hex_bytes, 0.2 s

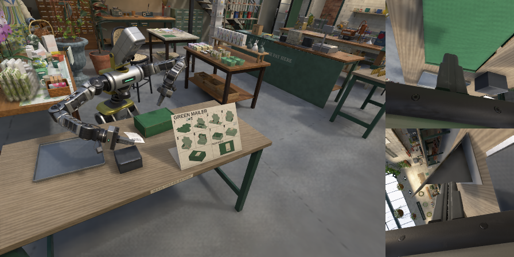R -260 646 795, 95 30 11, -29 96 -3, 0. L -186 649 1222, -40 87 -30, 61 0 -79, 0. Base. Camera 806, 4 56 83, 100 -7 0

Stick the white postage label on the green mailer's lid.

5DE7988A57CD7CE7DBFFF7C87E6804800800800FFF800800800
